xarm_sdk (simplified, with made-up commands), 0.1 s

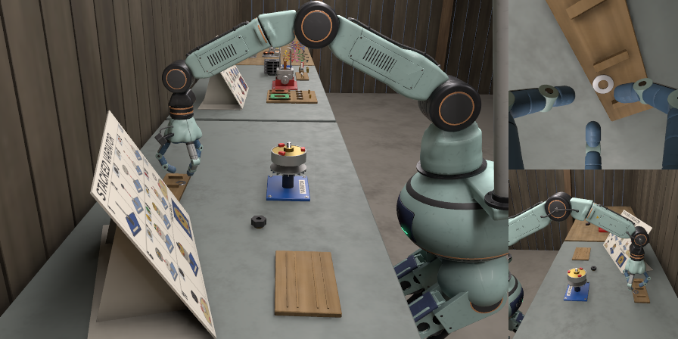R 616 2 44, -1 0 -100, 57 -82 0, 46, tips 0 -29 134, 28 16 135, -28 16 135. Base. Camera 372 1157 512, 5 -93 -37, -100 -5 0
arm.set_servo_cartesian([615.9, 1.7, 44.2, -179.8, 0.2, 34.7])
arm.set_gripper_position(275)
arm.move_thumb(0.0, -29.2, 134.0)
arm.move_index(27.6, 16.4, 135.2)
arm.move_middle(-27.5, 15.8, 135.0)
base.move(0.0, 0.0, 0.0)

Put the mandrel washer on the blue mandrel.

arm.set_servo_cartesian([629.8, 1.4, 38.5, -180.0, 0.2, 37.5])
arm.set_gripper_position(276)
arm.move_thumb(0.0, -33.8, 135.0)
arm.move_index(25.3, 14.7, 132.4)
arm.move_middle(-25.3, 14.7, 132.3)
base.move(0.1, 0.1, 0.0)
